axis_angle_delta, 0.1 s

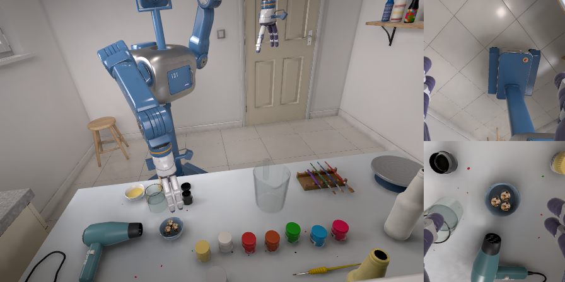R 621 -478 161, -1 0 -100, 87 -49 -1, 111, tips 0 -65 146, 12 63 146, -12 63 146. L 548 225 457, 0 0 -100, 0 -100 0, 126, tips 0 75 145, 12 -74 147, -12 -74 147. Camera 1071 -742 621, -60 62 -51, 75 65 -10

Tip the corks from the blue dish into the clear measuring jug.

right position: 0.4 -1.0 -4.7; rotation: 0.00 -0.04 -1.00 11.2; gripper: 11.1; thumb: 0.0 -0.1 -0.1; index: 0.0 0.0 0.0; middle: 0.0 0.0 0.0
left position: 0.0 0.0 0.0
